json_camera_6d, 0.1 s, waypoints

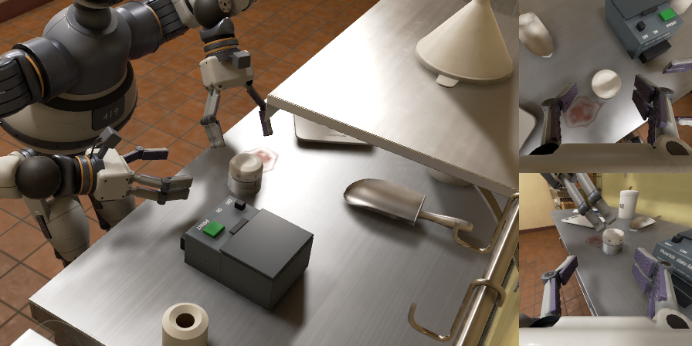R -153 -5 1138, 83 -5 56, 48 57 -66, 90. L -31 -68 1176, 23 97 7, -88 24 -42, 90. Camera 779, 8 -78 -62
{"right": {"position": [-0.153, -0.005, 1.138], "rotation": [0.284, -0.817, -0.502, 0.479, 0.575, -0.663], "gripper": 0.090}, "left": {"position": [-0.031, -0.068, 1.176], "rotation": [0.420, -0.037, -0.907, -0.878, 0.237, -0.416], "gripper": 0.090}}

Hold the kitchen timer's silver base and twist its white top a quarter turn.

{"right": {"position": [-0.153, -0.005, 1.138], "rotation": [0.284, -0.817, -0.502, 0.480, 0.575, -0.663], "gripper": 0.090}, "left": {"position": [-0.026, -0.045, 1.181], "rotation": [0.420, -0.037, -0.907, -0.878, 0.236, -0.416], "gripper": 0.090}}
